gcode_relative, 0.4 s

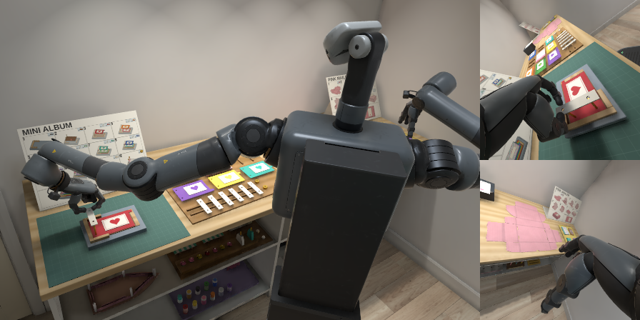R 538 -281 338, 0 0 -100, 100 0 0, 96, tips 17 -13 122, 29 106 123, 6 107 125, -18 107 121. L 53 742 81, 1 0 -100, -82 58 -1, 6, tips 17 -30 108, 25 -60 109, 6 -44 63, -13 -42 57. Base. Camera -700 115 847, 84 15 -52, 21 -97 7

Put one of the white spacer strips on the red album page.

T2 G91 G1 X1.2 Y0.4 Z-3.4 A0.0 B0.0 C0.0 S0.0
